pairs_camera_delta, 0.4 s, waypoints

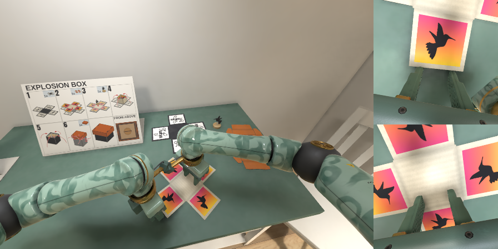R 17 197 552, 0 74 67, -70 -47 53, 40. L -98 267 463, 11 76 64, 65 43 -63, 41. Base. Camera 1326, 0 -75 -66

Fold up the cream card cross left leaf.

R: position x=-1 y=+9 z=+4 rotation rx=-0.4 ry=-0.4 rz=+0.2 grip=-1 | L: position x=+10 y=-25 z=-10 rotation rx=+9.0 ry=+1.3 rz=-2.0 grip=-1 | base forward=+0 left=+0 turn_left=+0.0
